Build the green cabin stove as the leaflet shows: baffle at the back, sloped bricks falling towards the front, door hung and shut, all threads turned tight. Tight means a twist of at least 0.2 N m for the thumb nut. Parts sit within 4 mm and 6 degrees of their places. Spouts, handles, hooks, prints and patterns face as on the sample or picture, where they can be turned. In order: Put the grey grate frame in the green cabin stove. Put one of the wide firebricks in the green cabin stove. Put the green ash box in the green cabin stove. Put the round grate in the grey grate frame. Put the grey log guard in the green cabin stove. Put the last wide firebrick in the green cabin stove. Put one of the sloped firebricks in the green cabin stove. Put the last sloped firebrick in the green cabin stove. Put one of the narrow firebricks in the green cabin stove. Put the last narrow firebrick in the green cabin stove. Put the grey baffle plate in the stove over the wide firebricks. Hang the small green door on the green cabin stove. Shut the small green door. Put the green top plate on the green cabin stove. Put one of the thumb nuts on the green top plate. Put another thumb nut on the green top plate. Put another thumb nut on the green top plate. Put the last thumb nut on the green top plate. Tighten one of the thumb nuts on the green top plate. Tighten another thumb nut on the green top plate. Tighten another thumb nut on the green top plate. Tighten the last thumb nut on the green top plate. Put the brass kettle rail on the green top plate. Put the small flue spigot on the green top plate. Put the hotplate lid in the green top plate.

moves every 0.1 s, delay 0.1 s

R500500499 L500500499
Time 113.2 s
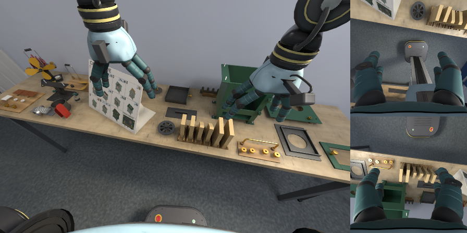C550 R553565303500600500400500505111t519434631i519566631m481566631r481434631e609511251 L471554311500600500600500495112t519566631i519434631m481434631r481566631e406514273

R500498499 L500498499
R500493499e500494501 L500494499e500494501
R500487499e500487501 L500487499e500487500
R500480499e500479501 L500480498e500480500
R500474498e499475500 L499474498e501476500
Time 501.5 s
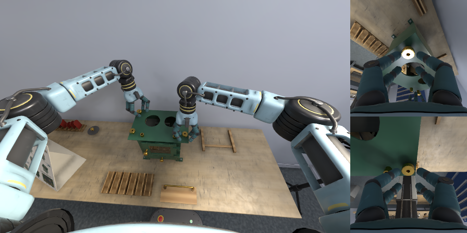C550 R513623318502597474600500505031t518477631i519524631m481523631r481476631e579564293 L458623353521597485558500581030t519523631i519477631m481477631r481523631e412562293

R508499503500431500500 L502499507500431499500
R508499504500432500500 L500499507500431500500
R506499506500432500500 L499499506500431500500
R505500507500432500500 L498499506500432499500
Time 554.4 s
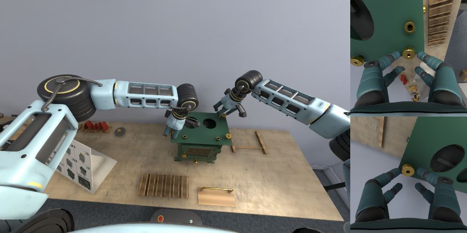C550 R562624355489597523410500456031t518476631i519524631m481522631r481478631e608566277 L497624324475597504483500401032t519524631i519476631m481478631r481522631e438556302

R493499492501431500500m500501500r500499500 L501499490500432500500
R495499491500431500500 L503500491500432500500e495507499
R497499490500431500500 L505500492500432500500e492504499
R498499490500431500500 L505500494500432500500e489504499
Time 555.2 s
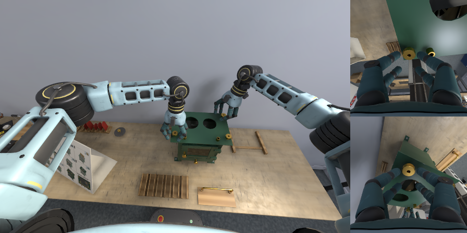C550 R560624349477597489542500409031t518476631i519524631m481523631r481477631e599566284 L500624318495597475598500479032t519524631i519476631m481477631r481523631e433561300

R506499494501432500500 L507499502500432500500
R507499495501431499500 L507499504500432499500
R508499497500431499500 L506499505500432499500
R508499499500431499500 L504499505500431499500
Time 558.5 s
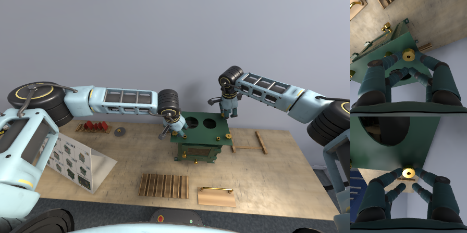C550 R568625351525597502492500600019t518483631i519518631m481515630r481486630e596561287 L504625326513597522415500552018t519517630i519483631m481493627r481507627e422559298

R495499490500569500500t500514494i500477489m500492496r500508495 L503499491500569499500t500484494i500527487r500487494
R494499491500570500500t501512495i500479491m500495497r500505497 L501499490500570499500
R492498493500570500500t501510496i500481492m500496498r500504498 L500499490500570500500m500513493
R491499494500570500500r500504498 L498499490501570500500t500485494i500525488m500512494r500488494
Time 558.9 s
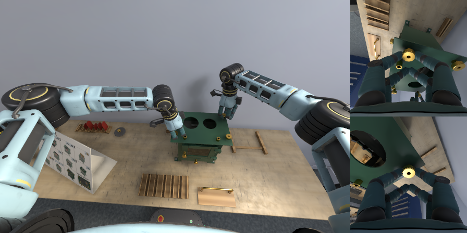C550 R567625347517597482573500569017t518483630i519517631m481506626r481495626e591563289 L506625323525597503487501599017t519517630i519483631m481495627r481506627e420559297

R490499496500569500500i500482493m500496499 L496499490501570499500t500486495i500524489m500511495r500489495
R490499498500569500500 L494499491500570499500i500523490m500510495r500490495
R490499499499570500500e510502494 L493499492500571500500t499487495m500509495r500491495
R491498501499570500500e514503491 L492499494500571500500t499487496i500521491m500509496r500492496
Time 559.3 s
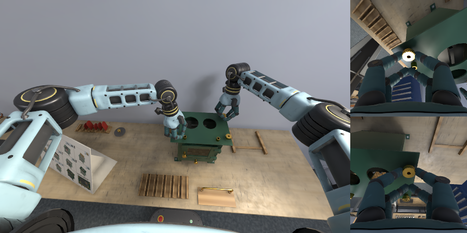C550 R563625346498597475600500492018t519483630i519518631m481507627r481494626e592565288 L505625320520597483565500576018t519517630i519483631m481494627r481506627e424561298

R492499503500570500500e518503489 L491499495500570500500t500488496m500508496
R493499504500570500500 L490499497500570500500r500493496
R494498505500570501500 L490499498500570500500i500520492m500507497r500494497
R496498506500570501500 L490499501500570500500t500489496i500518492m500506497
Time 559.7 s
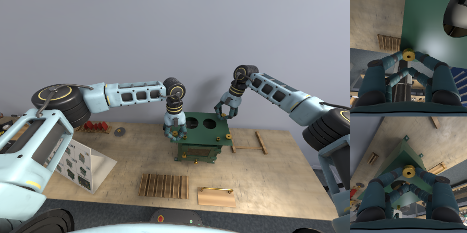C550 R560625348482597482569500428018t519483630i519518631m481507627r481494626e598566284 L502625318503597474599500513018t519517630i519483631m481494627r481506627e432561300

R497499506500570501500 L491499502500570500500i500518493r500495498
R499499506500570500500i501481492m500496498 L492499504500570500500t499490497m500505498
R500499506500570501500 L493499505500570500500
R502499506500570501500 L495499506500570500500i500517493r500495498
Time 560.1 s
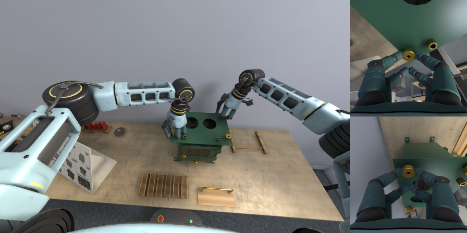C550 R559625351475597505483500402018t519483630i519517631m481507627r481494626e605567279 L498625319481597482569500428018t519517630i519483631m481494627r481506627e438560301

R504499505500570501500t499513495i501480491m500494497r500506497 L496499507500570500500i500517494m500504498r500496498
R505499504500570500500i501480491r500507497 L498500507500570500500t500491497i500516494
R506499503500570500500i501480491m500493497 L500499508500570500500m500503499r500497499
R507498501500570500500i501479491 L501499507500570500500t500492498i500515495m500502499r500498499
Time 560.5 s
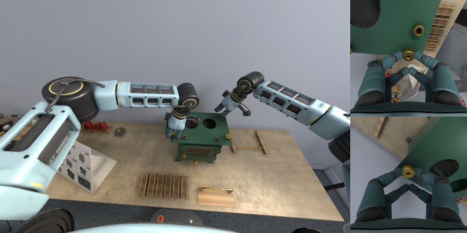C550 R561625354486597522416500447018t518483630i519517631m481507627r481494626e608567276 L497625323474597502493500400018t518517630i519483631m481494628r481506627e438557301

R507499499500569500500i501479491 L503500506500569500500t500493498i500514495e488490499
R506499498501563500500 L504500504500563500500m500501499r500499499
R505499496501554500500i501480491 L504500502500553500500i500513496r500499500
R503499496500536500500 L503500501500535500500t500493498
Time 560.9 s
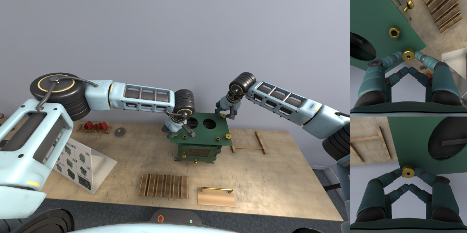C550 R564626355506597525403500524018t518483630i519517631m481506627r481494627e606568279 L499626326483597520423500437018t519517631i519483631m481493628r481507628e434554301

L501500500500518500500m500501500
Li500512496r500499500
Lt500494498
Ri501480492m500495497r500506497 Lm500500499r500500499
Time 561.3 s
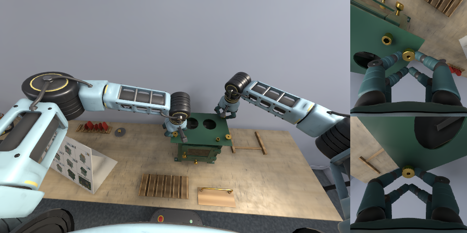C550 R566626354514597522415500553018t518483630i519517631m481506627r481494627e604568280 L500626326490597524407500464019t519517631i519483632m481493628r481507628e432554300

Li500511496m500499500r500501500
Rt500506498i500490497m500497499r500503499 L499500499500499500500t500497499i500506498m500499500r500501500
R499498498500499500500t500499500i500500499m500499500r500500501 L498500499500498500500t500499500i500500501m500501500r500500501
R498497499500493500500t500498500i500502500m500502500r500498500 L498499498500493500500t500502500i500498500m500498500r500502500
R497497500500485500500t500496500i500504500m500504500r500496500 L497499498501485500500t500504500i500496500m500496501r500504501
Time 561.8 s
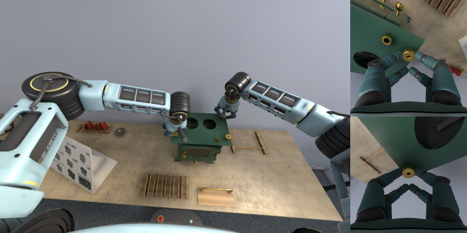C550 R566626354513597522415500552020t518482631i519518631m481507627r481493628e604568280 L500626327490597524407500462020t519518631i519481632m481492628r481508628e432554301

R496497500501473500500t500494500i500505500m500509502r500490501 L496498497501473500500t500507500i500494499m500489502r500510501
R495497501501461500500i500504500m500511503r500488503 L495498496500461500500t500505500m500488502r500512502
R494497500500449500500t501498500m500511503r500488503 L494497495500449500500t500502500i500497499m500489502r500510502
R492497499500440500500m500508502 L495497493500440500500r500507501
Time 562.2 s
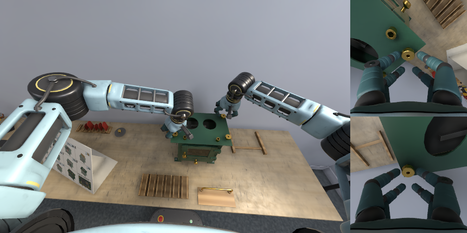C550 R565626355507597525404500527030t518476631i519522631m481514628r481486628e606568279 L499626326484597520421500439031t519524631i519477632m481484629r481516629e434554301

R491497498500435500500m500506501r500495501 L495498492500435500500i500501500m500496501r500504501
R491498497501433500500r500497501 L496499491501433500500m500497501
R491499495501432500500m500502501 L498499490501432500500
R492499493501431500500 L500500490500432500500r500501500
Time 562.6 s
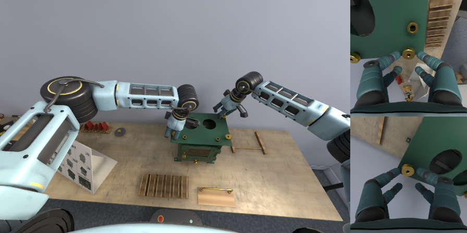C550 R561625354486597521415500447031t519476631i519523631m481523630r481478631e608568277 L497625323474597502493500400031t519524631i519476631m481477631r481522631e438557301

R494499492501431500500r500499500 L502499490500432500500
R495499491501431500500 L503500491500432500500
R497499490501431500500 L504499493500432500500e491506499
R498498490501431500500e481497517 L505500494500432500500e488504499
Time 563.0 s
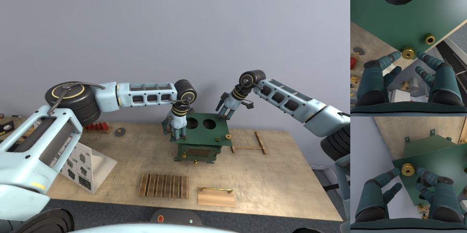C550 R559625351474597505481500402031t519476631i519523631m481523631r481477631e606568278 L498625320481597482568500427031t519524631i519477631m481477631r481523631e438560301

R500498490500432499500 L506499495500431500500
R502498491500432499500 L507499496500431500500
R504499491500431500500 L507499498500431500500
R505499492500431500500 L507500501500432500500
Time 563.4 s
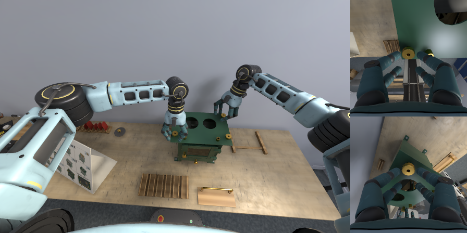C550 R560624348479597485559500419031t519476631i519523631m481523631r481477631e600566284 L502624318500597474600500500031t519524631i519477631m481477631r481523631e433561300

R507499494500431500500 L507499502500432500500
R508499496501432500500 L506499503500432499500
R508499497501432500500 L505499505500432499500
R508499499500432499500 L504499506500431499500
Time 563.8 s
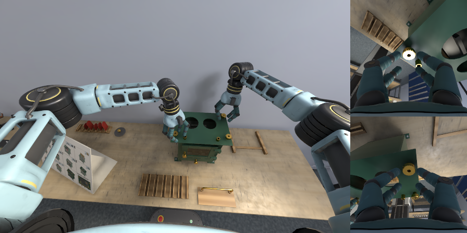C550 R563624346494597475598500478031t519476631i519523631m481523631r481477631e593565288 L504624319516597481576500565031t519524631i519477631m481477631r481523631e426561299

R508499500500431499500 L503499507500431500500
R507499502500431499500 L502499507500431499500e493493498
R507500504500431500500 L500500507500432499500e496491499
R506500505500432500500 L498500506500432499500
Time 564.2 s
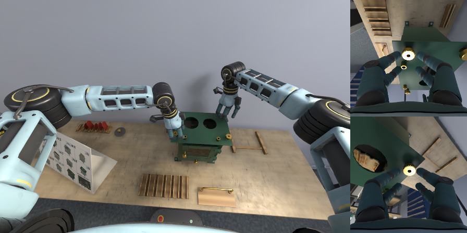C550 R566624347517597480577500564031t519476631i519523631m481523631r481477631e591563289 L506624323525597502494499600031t519524631i519477631m481477631r481523631e420560297

R504501506500432500500 L496501506500432499500
R502501507500432500500 L495501506500431499500
R500502507500435500500 L494502504500435499500
R499501506500442500500 L493502502500441500500
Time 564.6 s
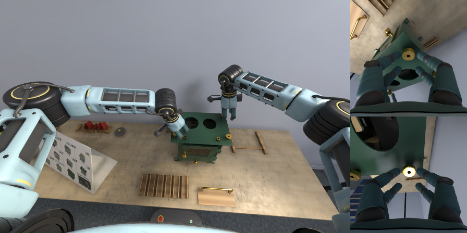C550 R568624350526597499506500600031t519476631i519523631m481523631r481477631e595561288 L504625326517597520423500564031t519524631i519477631m481477631r481523631e421558298

R498501504500456500500 L495501500500456500500e513499504
R498500501500475500500 L497500500500474500500
hold
hold
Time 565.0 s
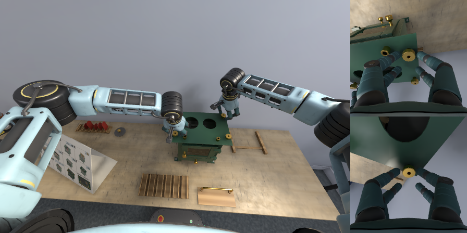C550 R567625352523597511459500591031t519476631i519523631m481523631r481477631e599560285 L502625327505597525402500521031t519524631i519477631m481477631r481523631e425558299

hold
hold
Rt500504500i500495500m500495500r500504500 Lt500495500i500505500m500505500r500496500
R500500499500502500500 L499500498500502500500
